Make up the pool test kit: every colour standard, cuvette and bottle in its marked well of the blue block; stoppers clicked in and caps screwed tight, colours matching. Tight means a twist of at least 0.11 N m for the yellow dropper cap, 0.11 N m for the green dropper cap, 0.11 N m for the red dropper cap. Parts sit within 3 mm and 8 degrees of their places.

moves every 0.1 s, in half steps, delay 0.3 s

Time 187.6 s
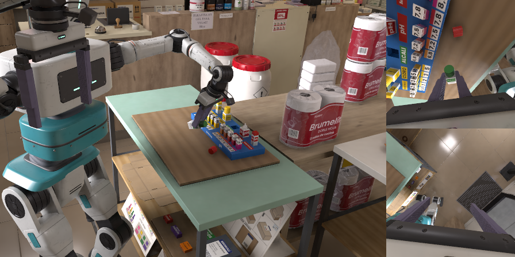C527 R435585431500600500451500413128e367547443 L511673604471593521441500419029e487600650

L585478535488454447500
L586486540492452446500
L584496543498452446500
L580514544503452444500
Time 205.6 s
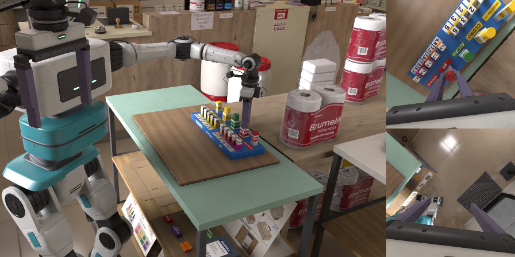C527 R435585431500600500451500413128e367546444 L560675605500600500532500595035e493606640

L500500500499450502500
L500500500499400502500e503496499
L500500500500384500500
L500500500502384501500
L499500502502384501500
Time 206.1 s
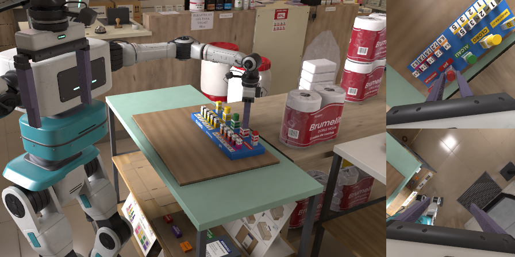C527 R435585431500600500451500413128e367546444 L560675605500600499506501600035e494606640

L500500500500384500500
L500500500500384500500
L500502500500384500500e499496502
L499502497500384500500
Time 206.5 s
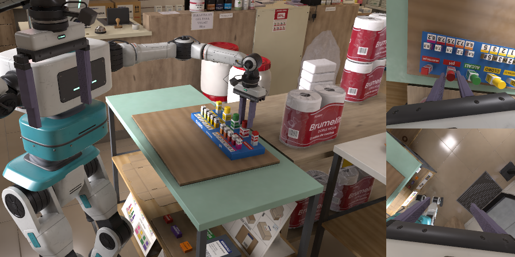C527 R435585431500600500451500413128e367547444 L560675605500600500434500575035e494605640

L498500499500384500500
L500500500500384500500
L500500500500382500500
L500500500500382500500
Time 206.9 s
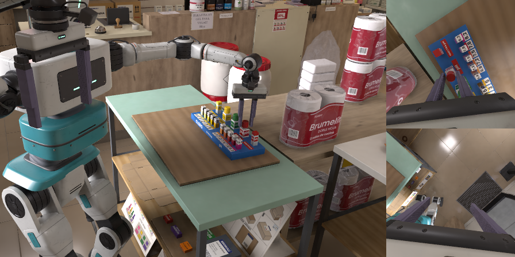C527 R436585431500600500451500413128e367546444 L560675605500600500400500495035e494605640

Re500502500 L500500500500384500500e499494502
L500500500500384500500
L500498500500384500500
L500500500502384501500
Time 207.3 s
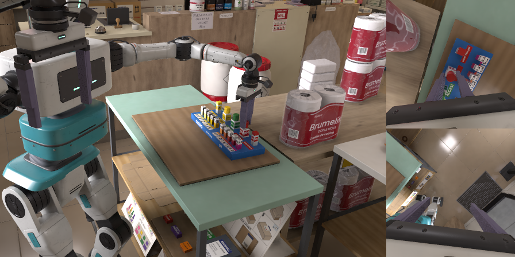C527 R435585431500600500451500413128e367546444 L560675605499600500451499413035e494606640

L499500502502384501500
L500500500500384500500
L500500500500384500500
Re500502500 L500500500500384500500e501494498
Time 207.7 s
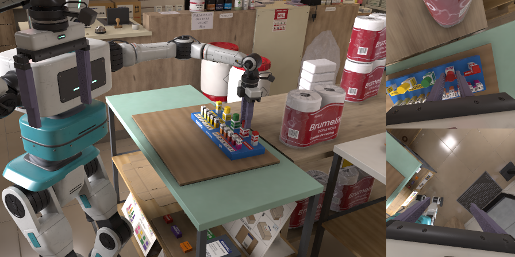C527 R435585431500600500451500413128e367547444 L560675605500600500537500407035e494605640

L500500500500384500500
L502500501500384500500
L500500500502384501500
L500500500501382503500
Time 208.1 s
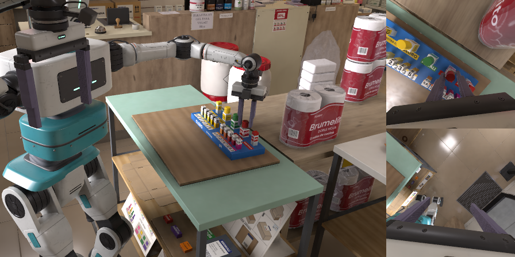C527 R435585431500600500451500413128e367547444 L560675605500600499596500470035e494605640

L500500500500392500487
L500500500500434500500
L500500500500478500500
hold
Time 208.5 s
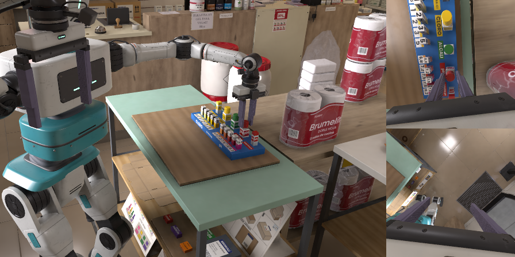C527 R435585431500600500451500413128e367547444 L560675605500600500583500556035e494605640

L500500500500500500500
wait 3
L500500500500550500500
L500500500500600500500e499496502
L500502500500614500500
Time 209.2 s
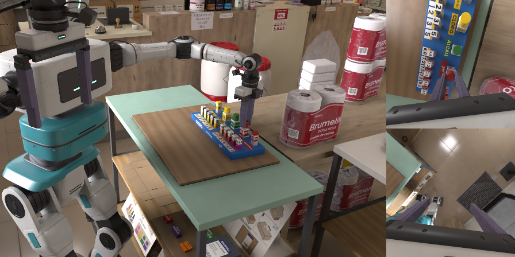C527 R435585431500600500451500413128e367547444 L560675605500600500571500571025e494605640

L500502500500616500500
L500500500500616500500
L500500500500616500500
L500502500500616500500
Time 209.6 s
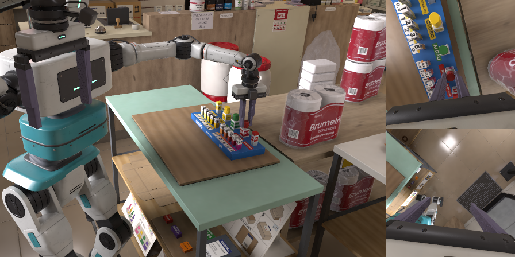C527 R435585431500600500451500413128e367547443 L560675605500600500598500519025e494605640

L500502500500616500500
L500502500500616500500e499496502
L500502500500618500500
L500500500500618500500
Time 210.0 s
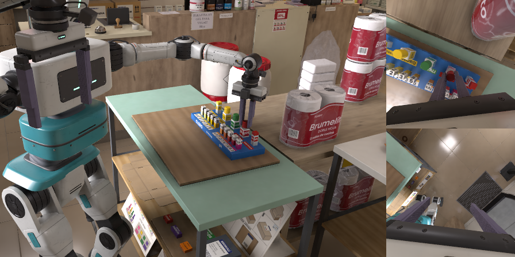C527 R435585431500600500451500413128e367547443 L560675605500600500576500435025e494605640

L500502500500616500500
L500502500498616499500
L500500500498616499500
L500500500500616500500
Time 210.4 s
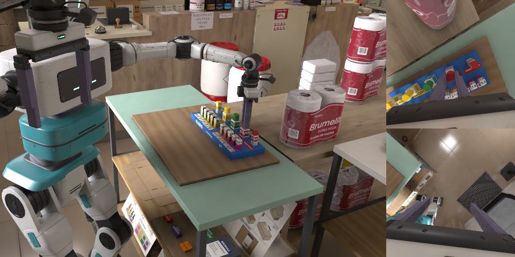C527 R435585431500600500451500413128e367547443 L560675605500600500497500400025e494605640

L500502500500616500500e502496501
L500502500500616500500
L500500500500616500500
L500502500500618500500
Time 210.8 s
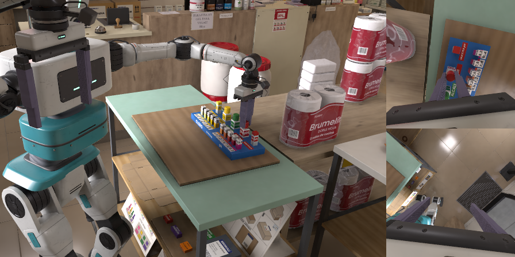C527 R436585431500600500451500413128e367547443 L560675605500600500420500440025e494606640

L501502498499618502500
L501502498499616502500
L500500500498616499500
L500500500498616499500e499496504
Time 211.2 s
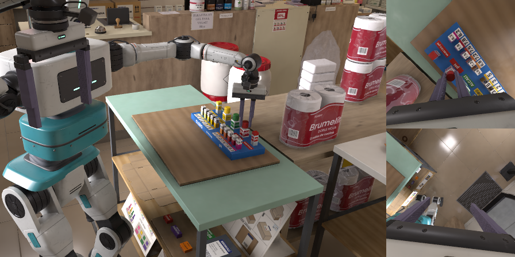C527 R435585431500600500451500413128e367547444 L560675605500600500403500525025e494605640

L500502500500616500500
L501502498500616500500
L500500500500608500510
L500500500500568500509
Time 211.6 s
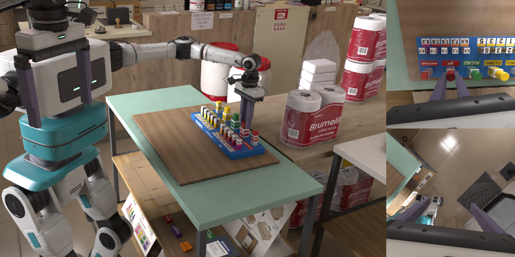C527 R435585432500600500451500413128e367547443 L560675605500600500458500591025e494605640

hold
hold
hold
hold
